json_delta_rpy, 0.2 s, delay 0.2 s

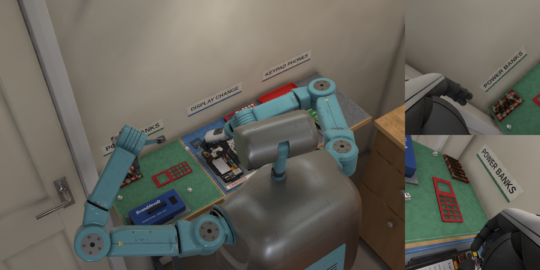R 478 -45 54, 1 3 -100, 78 63 3, 6, tips 18 32 106, 18 62 108, 6 43 74. L 413 299 324, 0 0 -100, -100 0 0, 96, tips 15 12 123, 21 -106 124, 4 -106 125. Base. Camera -590 612 1551, 58 -33 -74, -53 -84 -4

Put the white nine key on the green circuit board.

{"right": {"position": {"x": -16.1, "y": 42.1, "z": -6.5}, "rotation": {"roll": -0.2, "pitch": 0.1, "yaw": -5.1}}}
